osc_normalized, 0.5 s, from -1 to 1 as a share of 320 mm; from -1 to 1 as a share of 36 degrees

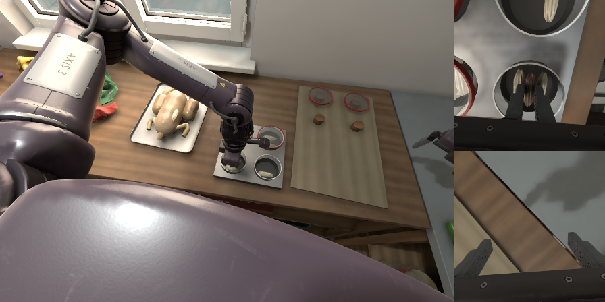R 581 -501 124, 25 -13 -96, -48 -88 0, 110. L 396 97 40, 0 0 -100, -99 -14 0, 14. Base. Camera 117 19 665, 44 16 -88, 34 -94 0

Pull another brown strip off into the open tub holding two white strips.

[-0.001, 0.001, 0.001, 0.000, 0.000, 0.000, -1.00, 0.001, 0.002, -0.004, 0.000, 0.000, 0.000, 0.47, 0.000, 0.000, 0.000]
